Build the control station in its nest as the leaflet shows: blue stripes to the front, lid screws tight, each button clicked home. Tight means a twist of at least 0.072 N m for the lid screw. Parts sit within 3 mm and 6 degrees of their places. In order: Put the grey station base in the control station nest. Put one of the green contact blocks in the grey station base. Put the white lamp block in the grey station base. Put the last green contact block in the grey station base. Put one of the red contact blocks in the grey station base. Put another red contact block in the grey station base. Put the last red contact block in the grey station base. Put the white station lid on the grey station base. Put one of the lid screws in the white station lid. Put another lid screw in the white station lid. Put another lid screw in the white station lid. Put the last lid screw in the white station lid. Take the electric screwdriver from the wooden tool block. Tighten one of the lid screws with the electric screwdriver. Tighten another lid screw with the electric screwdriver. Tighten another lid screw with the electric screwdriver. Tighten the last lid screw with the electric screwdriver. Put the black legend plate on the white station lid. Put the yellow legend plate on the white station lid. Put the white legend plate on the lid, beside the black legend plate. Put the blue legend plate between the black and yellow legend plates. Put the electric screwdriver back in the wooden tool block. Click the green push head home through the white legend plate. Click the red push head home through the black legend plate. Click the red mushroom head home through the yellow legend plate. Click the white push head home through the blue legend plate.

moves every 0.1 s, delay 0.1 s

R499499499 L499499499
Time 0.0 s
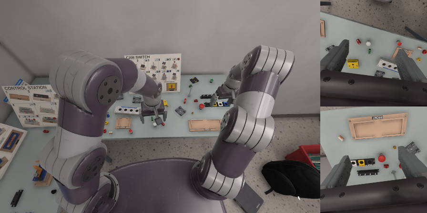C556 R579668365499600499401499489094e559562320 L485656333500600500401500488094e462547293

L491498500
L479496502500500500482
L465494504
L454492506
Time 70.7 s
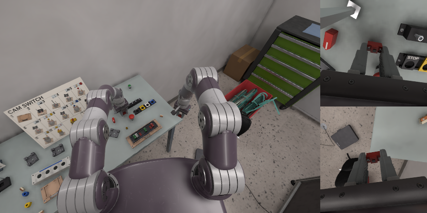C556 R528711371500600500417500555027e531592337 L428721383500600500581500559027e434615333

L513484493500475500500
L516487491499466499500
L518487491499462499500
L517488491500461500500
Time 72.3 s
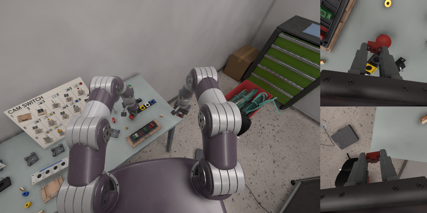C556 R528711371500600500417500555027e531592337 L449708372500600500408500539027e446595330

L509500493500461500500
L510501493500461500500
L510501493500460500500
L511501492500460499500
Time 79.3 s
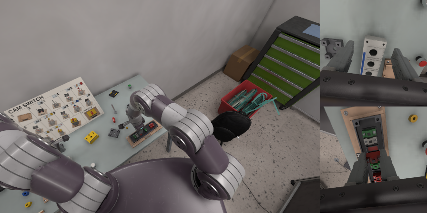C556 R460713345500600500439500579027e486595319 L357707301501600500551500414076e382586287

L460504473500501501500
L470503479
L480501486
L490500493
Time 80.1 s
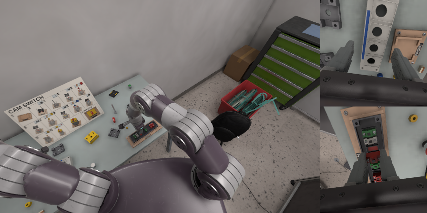C556 R461713345500600500439500579027e486595319 L338710289501600500550500413076e374593277

hold
R502499499 L502499499
R503499500
L502498500
hold
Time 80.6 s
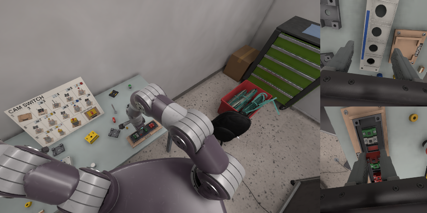C556 R461713345500600500439500579027e487595319 L338710289500600500550500414076e374593277

hold
hold
L503510499
L504521499500499501500
L504525499
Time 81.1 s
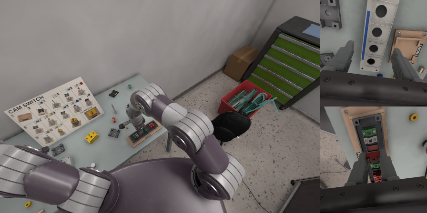C556 R461713345500600500439500579027e486595319 L339711289500600500550500414076e374594278

L502522499
L502518499500500500500
L501514499
L502508499
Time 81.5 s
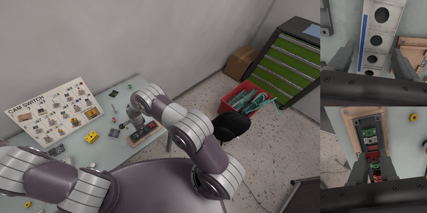C556 R461713345500600500439500579027e487595319 L339721289500600500551500414076e372603278

L501502499
hold
L501499499500500500460
L501499499500500500460
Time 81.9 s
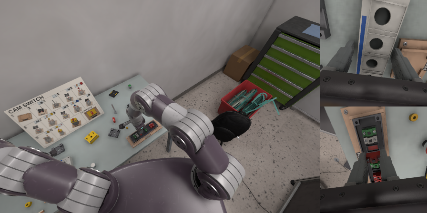C556 R461713345500600500439500579027e487595319 L339724289500600500551500414076e372605278

L501498499500500500460
L501498499500500500490
L501498499500500500490
L501498499500500500490
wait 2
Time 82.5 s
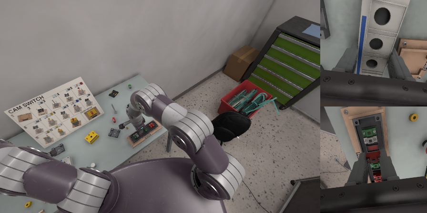C556 R461713345500600500439500579027e487595319 L339724289501600500551500414058e372605278

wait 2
R502508498
R502517498
R501518499
R501515499 L501499500
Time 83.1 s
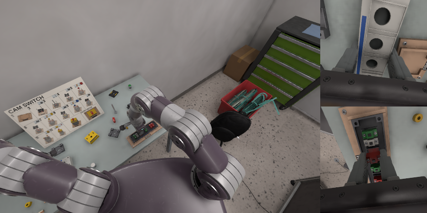C556 R461717345500600500439500580027e486598320 L339724289500600500551500414058e372605278

R501511499
R502507499
R501502499
hold
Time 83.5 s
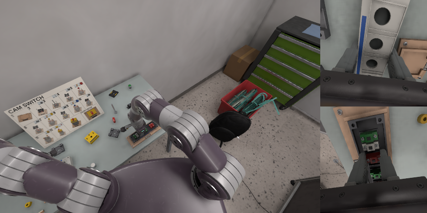C556 R461722345500600500439500579027e485603320 L339724289500600500551500414058e372605278

hold
hold
R501499500500500500510
R501499500500500500506
hold
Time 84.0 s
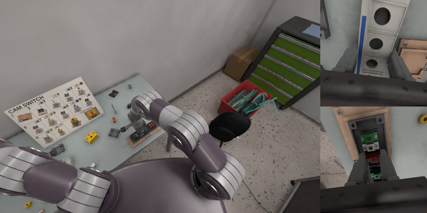C556 R461722345500600500439500580035e485603320 L339724289500600500551500414058e372605278

hold
R501497499 L501496499
R501492499 L501492499
R502486499 L501487499
R502480499 L502481499
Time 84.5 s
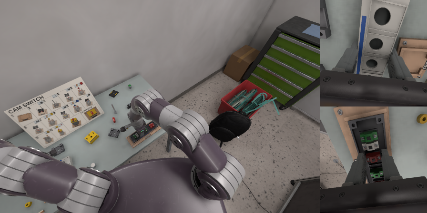C556 R461721345500600500439500579033e486602320 L339723289500600500551500414058e372604278

R508478505500498500500 L509474503500505501500
R519479517500495500500 L522471509500513500500
R530481528500492500487 L533469514500520500500
R536482535500490500500 L539467517500524499500
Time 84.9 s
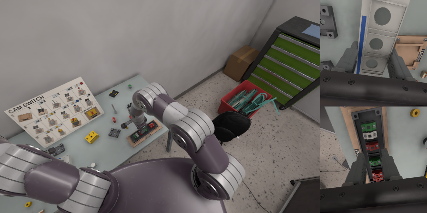C556 R465712348500600500437500577033e490595322 L344713291499600500543500410058e376594280

R539485537500489499500 L542466518500526499500
R540489537500488499500 L542467518500527499500
R540495537500488499500 L543469519500527499500
R539500538500489499500 L543470520500528499500
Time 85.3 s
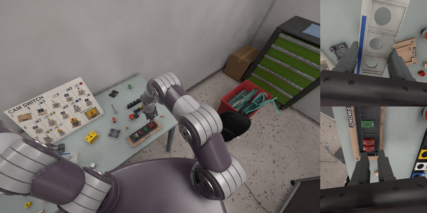C556 R480706363500600500425500566020e501591329 L360699298499600500507500400058e386578285

R538504538501489499500 L545472520500529499500
R537506536501489500500 L546473521500529499500
R531505529501491500500 L547475522499530499500
R523504520501494499500 L547478523500531499500
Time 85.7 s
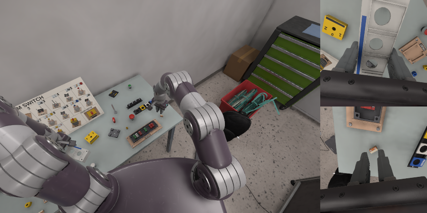C556 R495708379500600499415500553020e511597337 L378687307499600500466500406058e400566289

R514502512501496499500 L547482523500531499500
L548485524500532499500
L550489524500533498500
L551493524500533498500
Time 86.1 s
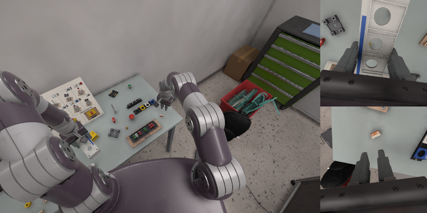C556 R501709385500600499412500547020e515600339 L397680317499600500428499431058e415558294

L552499523500533499500
L553505520501533499500
L553510516501533499500
L553514513500532499500
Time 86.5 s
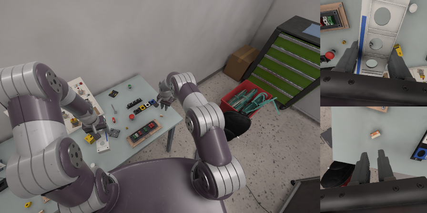C556 R501709385500600500412500547020e515600339 L419679326499600500404499473058e428558300

L552518511500531499500
L551521510501530499500
L551524507500529499500
Re500501499 L550526505500529499500e534522522
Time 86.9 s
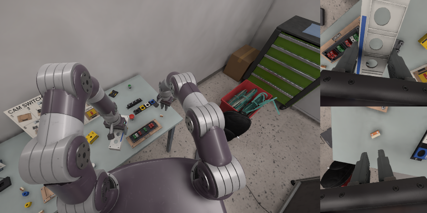C556 R501709385500600500412500547020e515600339 L440687332499600500402499518058e441564308

L549527504500528498500
L549528503501527498500
L547529502501526499500
L543528501500524499500
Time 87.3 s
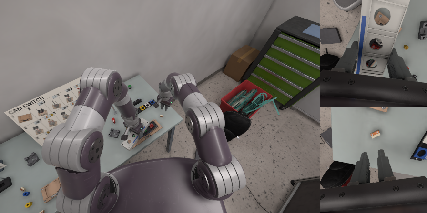C556 R501710385500600500412500547020e515601339 L460700333500600500417500556058e456575315

L536524500500520499500
L526517500501515499500
L515509499501509499500
L506503499
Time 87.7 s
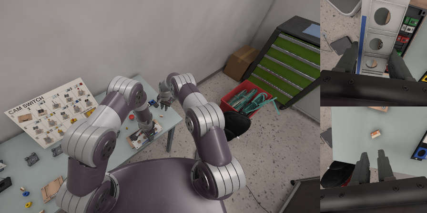C556 R501710385500600500412500547020e514601339 L475710334500600500437500578058e468585317

hold
hold
hold
hold
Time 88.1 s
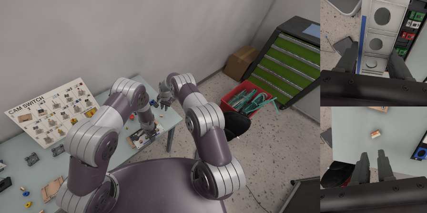C556 R501710385500600500412500547020e515601339 L477711334501600500440500580058e469586317

L493500509
L485501519
L480502525
L478503526
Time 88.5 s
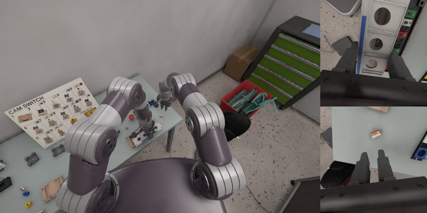C556 R501710385500600500412500547020e514601339 L473712340501600500440501580058e466587319

L481507522
L486511516
L493513508
L498513502
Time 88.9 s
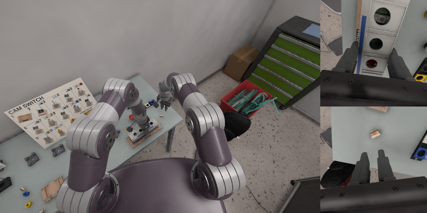C556 R501710385500600500412500547020e515601339 L466716348501600499439501580058e460592324

L500510499
L500506499
L500502499
L500501499
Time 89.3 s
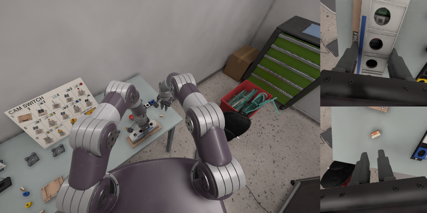C556 R501710385500600500412500547020e515601339 L466720349500600500439500580058e460597325

hold
hold
L500499499500500500500
hold
hold
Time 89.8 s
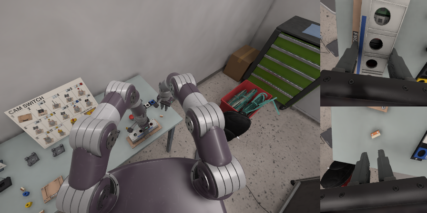C556 R501710385500600500412500547020e515601339 L466720349500600500440500580058e460597325

L500499499
L500499499500500500512
hold
hold
hold
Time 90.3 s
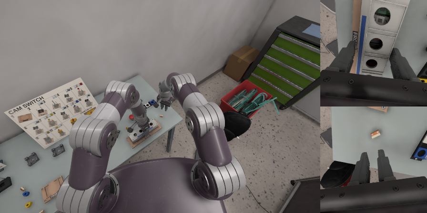C556 R501710385500600500412500547020e515601339 L466720349500600500440500580070e460597325

L500498499
L500495498
L500489498
L500481499
L498477504500498500460
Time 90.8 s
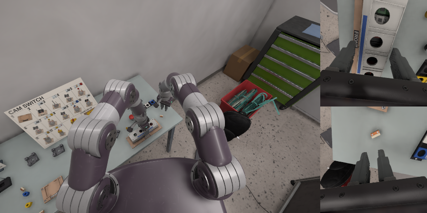C556 R501710385500600500412500547020e515601339 L466717349500600500440500580070e460595324

L493479517500492500460
L489485530500486500465
L486490538500482500500
L485494540500481500500
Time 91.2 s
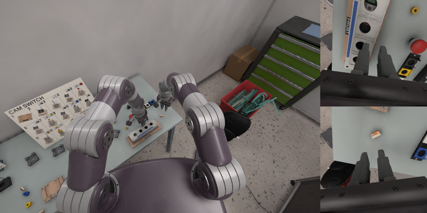C556 R501710385500600500412500547020e515601339 L463709358500600500429500570020e457590325

L486498537500482500500
L489501530500485501500
L492502521501489501500
L495501513501494500500
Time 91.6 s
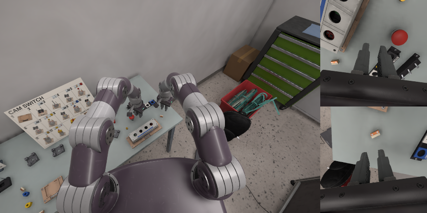C556 R501710385500600500412500547020e515601339 L458709373500600499414501551020e452596329

L498500505501497500500
hold
L500499499
hold
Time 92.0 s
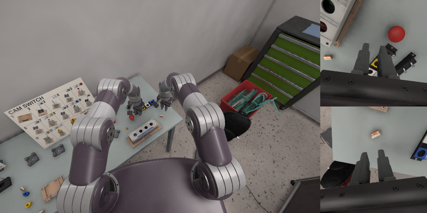C556 R501710385500600500412500547020e515601339 L457709375500600500412500547020e451599330

hold
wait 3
B502501500
B511506500
L499500499 B524514500
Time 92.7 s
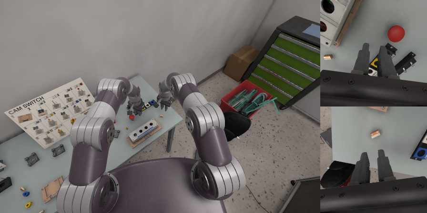C556 R501710385500600500412500547020e515601339 L456709376500600500412500547020e451599330

B536521500
B544525500
B546527500
B544526500
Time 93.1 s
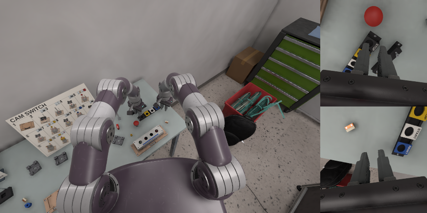C556 R501710385500600500412500547020e516602337 L456709376500600500412500547020e453599328

B536521500
B524514500
B510506500
hold
